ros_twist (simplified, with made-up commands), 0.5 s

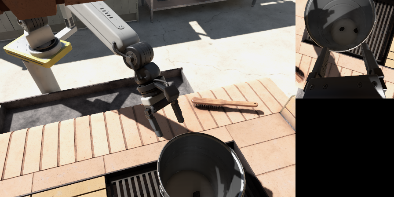R 776 -208 434, 58 -30 -75, -46 -89 0, 60. Camera 868 -499 879, -31 59 -75, 90 44 -2

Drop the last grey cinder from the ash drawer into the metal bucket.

twist: {linear: {x: -0.031, y: 0.010, z: 0.007}, angular: {x: 0.00, y: 0.00, z: 0.00}}
gripper: {position: 0.060}
